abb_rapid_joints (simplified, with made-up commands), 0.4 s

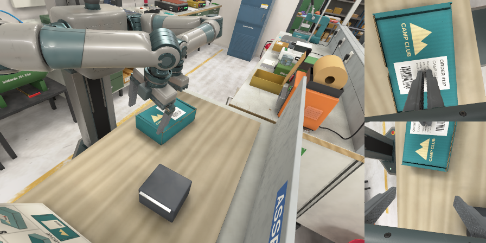R joints 111 35 -102 87 -57 99 -36, 582 -203 184, -29 7 -95, 95 -2 -30, 127. L joints 102 16 -95 105 -80 86 -3, 531 -7 93, 0 0 -100, -100 2 0, 7. Torso joints 633. Base. Camera 930 -552 584, -39 66 -64, 80 59 12
T_ROB_R: MoveAbsJ [111.3,35.3,-102.2,87.5,-56.8,98.6,-36.1], v10, fine, tool0;
T_ROB_R: g_MoveTo 126.8;
T_ROB_L: MoveAbsJ [101.8,16.4,-94.7,105.0,-79.5,85.7,-3.4], v10, fine, tool0;
T_ROB_L: g_MoveTo 7.0;
Set_torso [633.4];
Set_base [0.0,0.0,0.0];

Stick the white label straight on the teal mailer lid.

T_ROB_R: MoveAbsJ [113.6,37.0,-103.4,89.5,-58.9,100.4,-36.9], v80, fine, tool0;
T_ROB_R: g_MoveTo 127.8;
T_ROB_L: MoveAbsJ [101.6,15.4,-94.5,98.0,-79.5,87.0,-9.3], v100, fine, tool0;
T_ROB_L: g_MoveTo 8.5;
